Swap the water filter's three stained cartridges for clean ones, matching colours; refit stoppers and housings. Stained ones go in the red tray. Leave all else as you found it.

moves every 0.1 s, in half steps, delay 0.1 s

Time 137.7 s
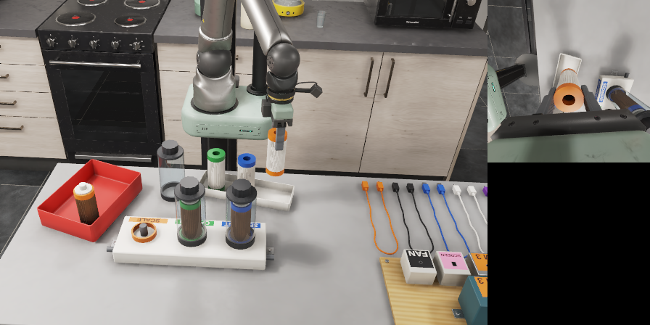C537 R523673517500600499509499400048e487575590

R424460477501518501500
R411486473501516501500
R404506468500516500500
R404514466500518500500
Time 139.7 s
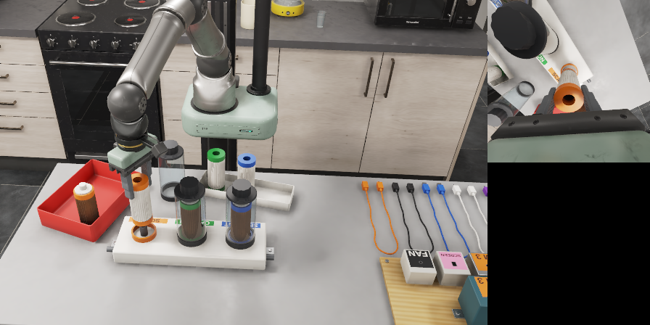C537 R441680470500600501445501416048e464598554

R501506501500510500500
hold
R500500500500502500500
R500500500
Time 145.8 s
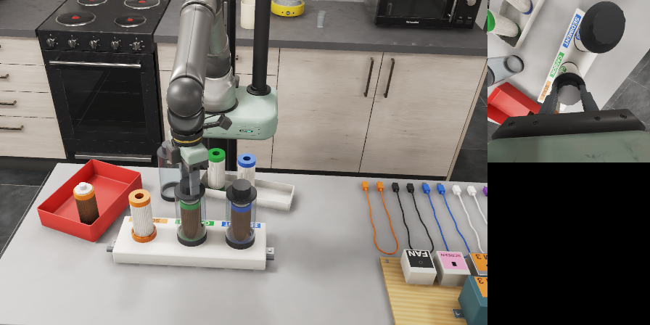C537 R471675469500600500558500419042e473595557

R499498496500392500500
R499498496500392500500
R500498494500392500500
R500498494499392501500
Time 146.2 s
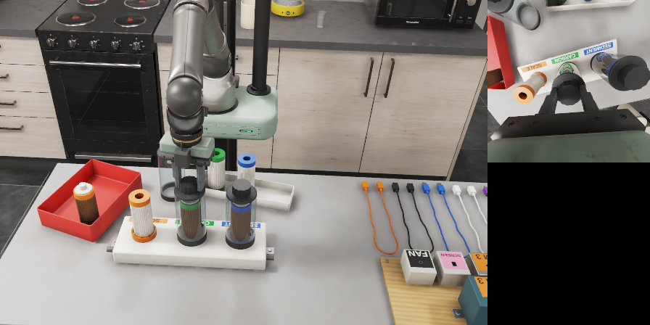C537 R471675469500600500599500489042e468595557

R500498494499392501500e472506497
R501496493499392501500
R503496494499392501500
R503496494500392500500
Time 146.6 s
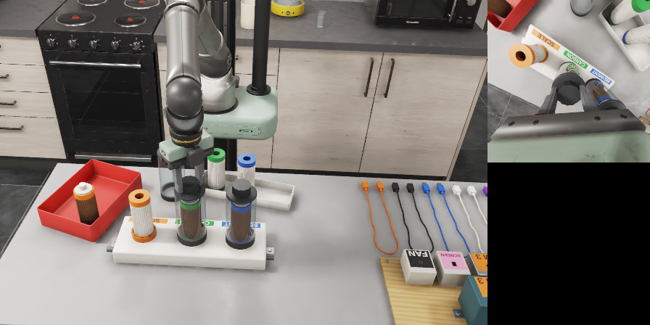C537 R471675469500600500568500573042e461597556

R503496494500392500500
R504496496500392500500
R504496496499392499500
R503496497499392499500
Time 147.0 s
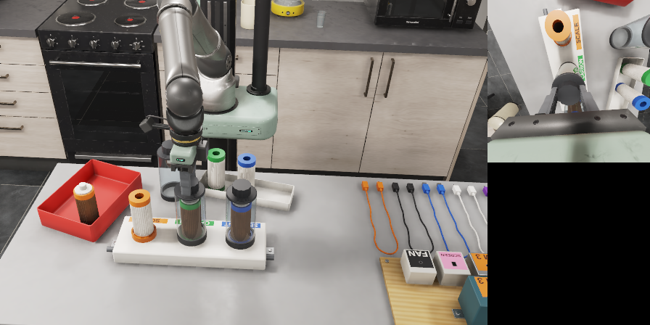C537 R470675469500600500491500600042e456598556

R504496499500392500500
R504496499500392500500
R504496499500392500500
R503496500500394500500e470516496
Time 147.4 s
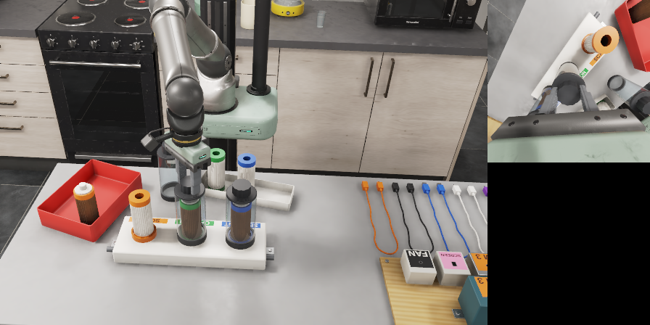C537 R471675468500600500420500560042e451601555

R503496500501404499500
R503496500501420499500
R503496500501452499500
hold
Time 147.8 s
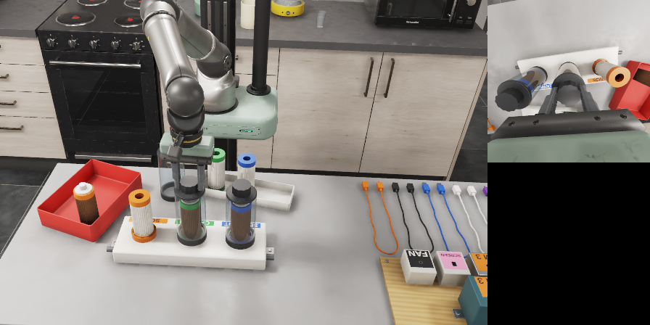C537 R471675468500600500400500502042e447603555

hold
hold
R501496501500500500513
hold
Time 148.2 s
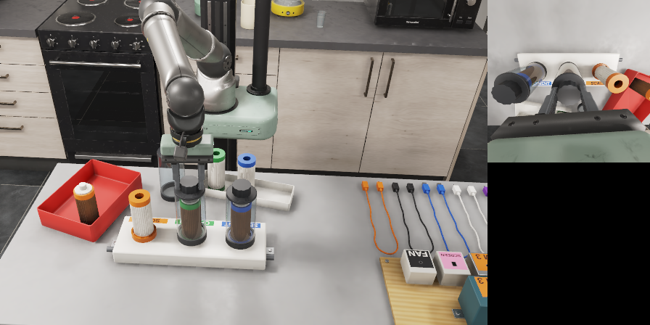C537 R471675468500600499400500495050e446603555

hold
hold
R500502500501516499500
R500500500501544499500
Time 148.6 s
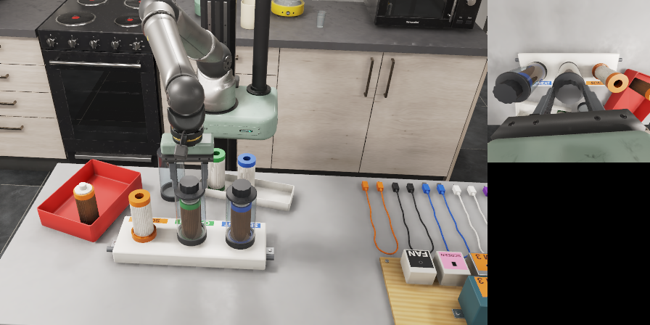C537 R471674468500600500400500500055e447603555

R500500500500572500500
R500500500500594500500
R500500500500604500500
R500500500500606500500
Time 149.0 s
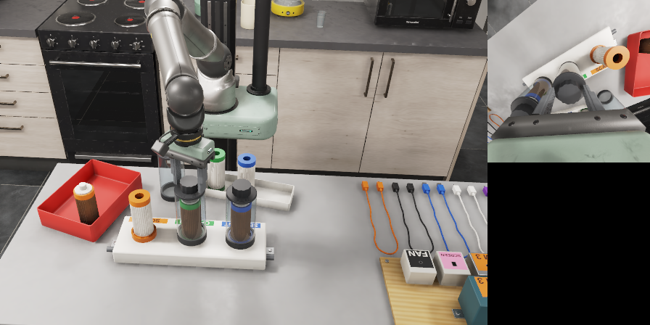C537 R471674468500600500416500554055e450601555

R500500500500608500500
R500500500500608500500
R500500500500606500500
R500500500500608500500
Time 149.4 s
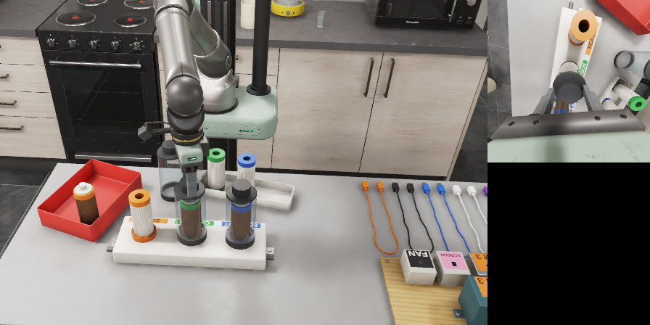C537 R471674468500600500493500600055e457598556

R500500500500608500500
R500500500501608501500
R500500500500608500500
R500502500500608500500e516496501
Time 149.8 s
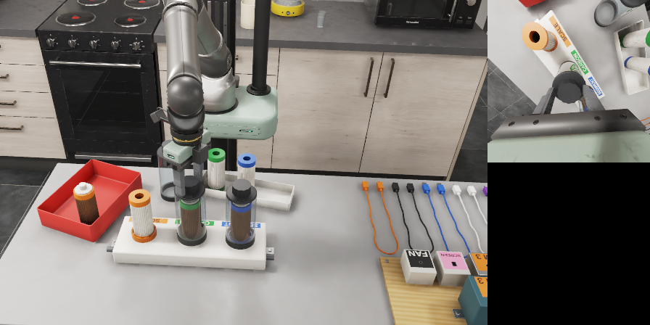C537 R471674468500600500570500572055e463596557

R499502501500606500500
R500500500500606500500
R503500500500608500500
R500500500500608500500
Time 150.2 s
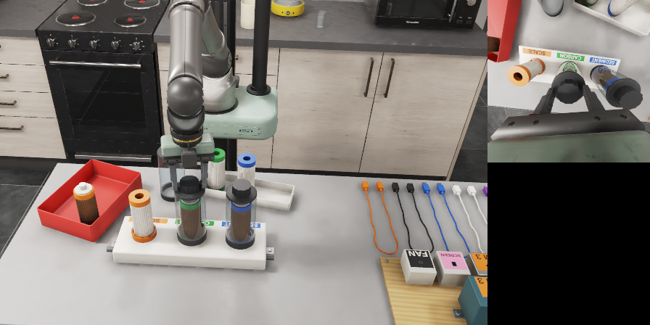C537 R471675468500600500600500497055e468595557

R499500499500608500500
R500500500500608500500
R500500500500608500500
R500500500499608499500
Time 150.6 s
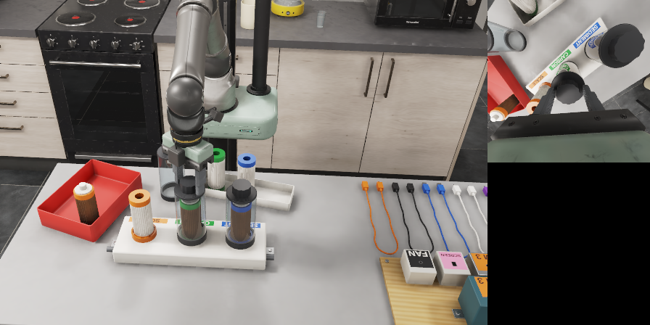C537 R471675468500600500572500431055e472595556

R500500500499606499500
R500500500500606500500
R500502500501608501500
R501502501500608500500
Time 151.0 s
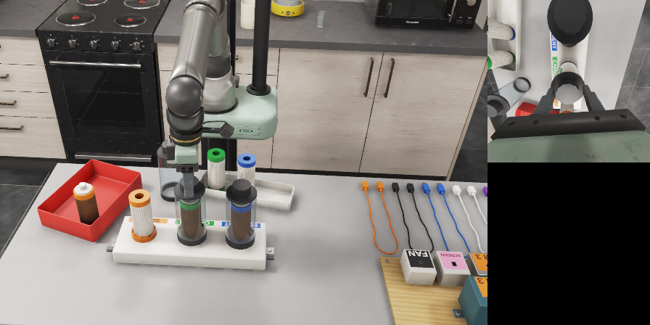C537 R471675468500600500498500400055e477595556

R500500500500608500500
R499498501500608500500
R500500500500608500500
R500500500500608500500
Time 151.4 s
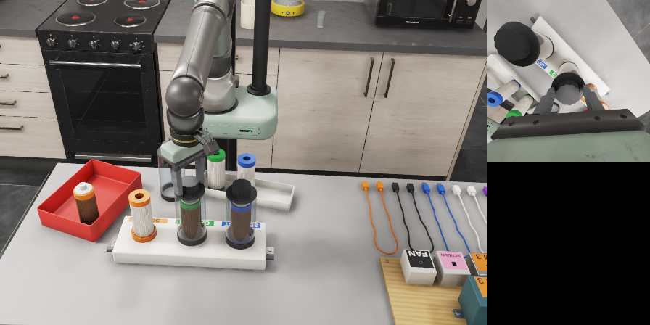C537 R471675469500600500424500435055e482595556

R500502500500600500500
R500502500500590500500
R500500500500564500500
R500500500501528501500
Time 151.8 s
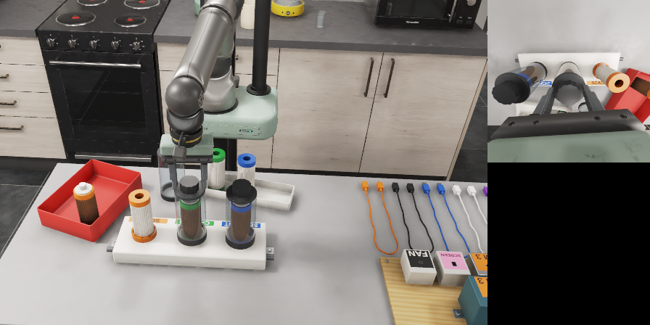C537 R471675468500600500400501506055e488597555

hold
hold
hold
R500500500500500500460
R500500500500500500460
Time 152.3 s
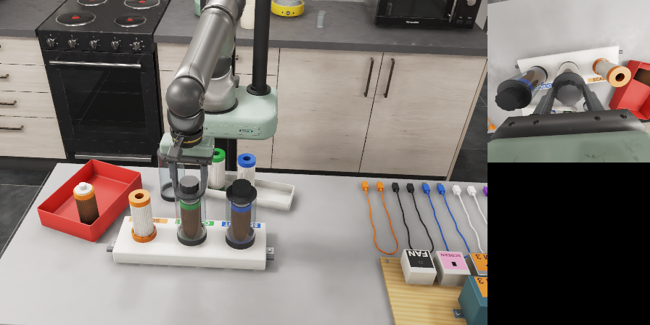C537 R471675469500600500400500509055e488597555

R500500500500500500460
R500500500499500499490
R500500500499484499490
R500500500500456500490
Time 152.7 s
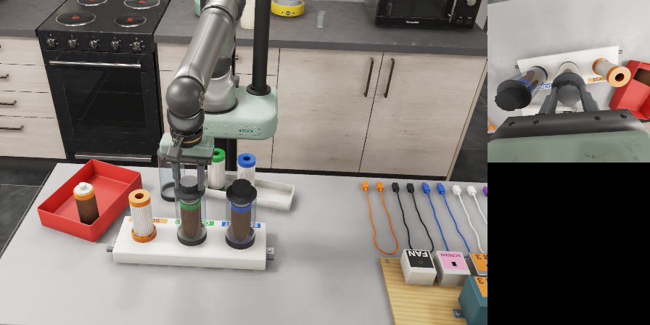C537 R471675469500600500400500507041e488597555

R500498500500428500500
R500498500500408500500e472492506
R500498500500396500500
R500498500500392500500
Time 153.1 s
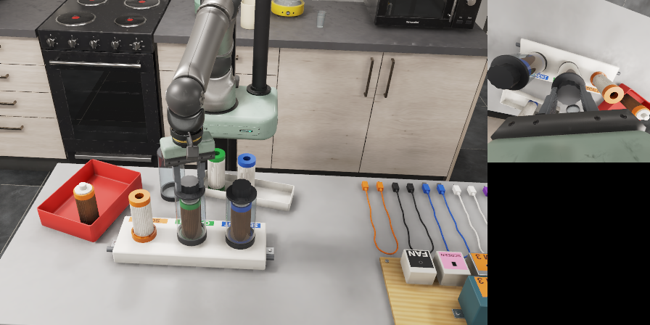C537 R471675469500600500413500450041e483596556

R500498500500392500500
R499498499500392500500
R499498499500392500500
R499498499500394500500
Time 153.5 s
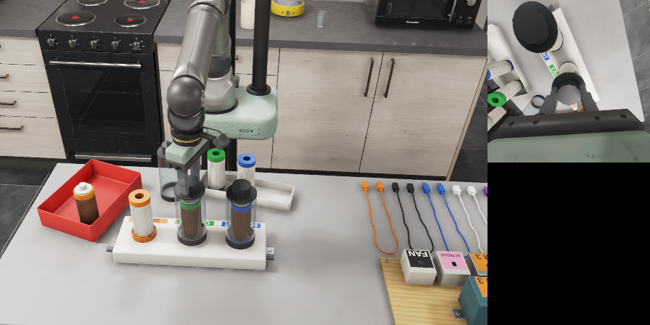C537 R471675469500600500469500405041e479595556

R499498499500394500500
R499498499500392500500
R499498499500392500500
R500498497500392500500
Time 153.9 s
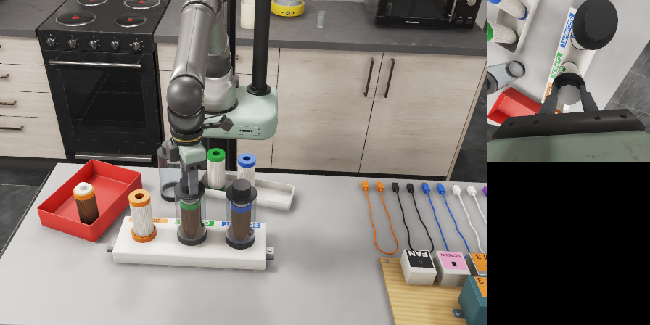C537 R471675469500600500550500413041e474594557

R500496497500392500500
R500496497500392500500
R500496497500392500500
R500496497500392500500
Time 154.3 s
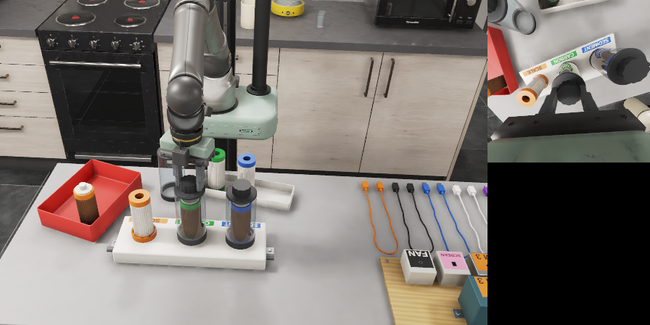C537 R471675469500600500599500489041e468595557

R500496497500392500500
R501496496500392500500
R501496496500392500500
R501496496500392500500e472508497
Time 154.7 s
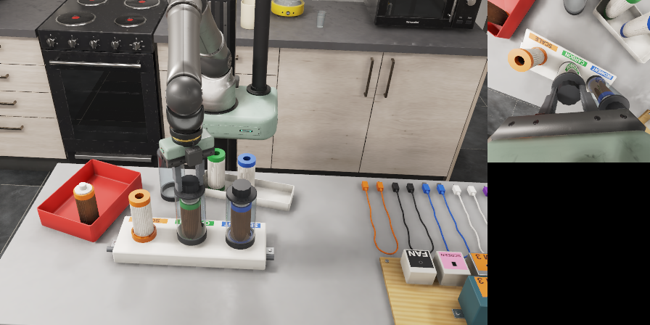C537 R471674469500600500581500558041e464596557

R503496497500392500500
R503496497500394500500
R503496497500392500500
R503496497500392500500
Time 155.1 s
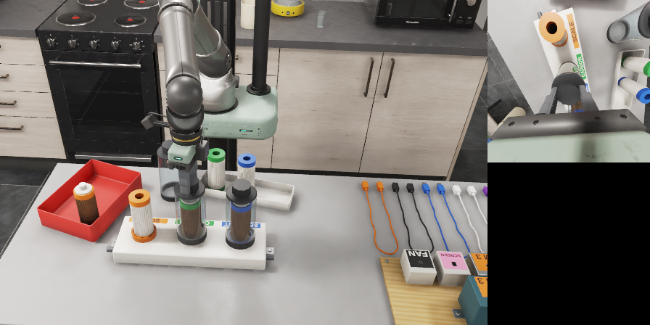C537 R471674469500600500512500599041e458597556

R503494497500392500500
R501494499500392500500
R503494500500392500500
R503494500500392500500e472516497
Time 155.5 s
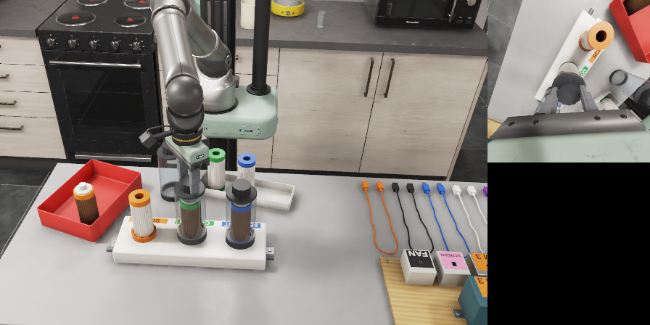C537 R471674469500600500427500568041e452600556

R503494500500398500500
R503494500500410500500
R503494500500436500500
R500494500500470500500
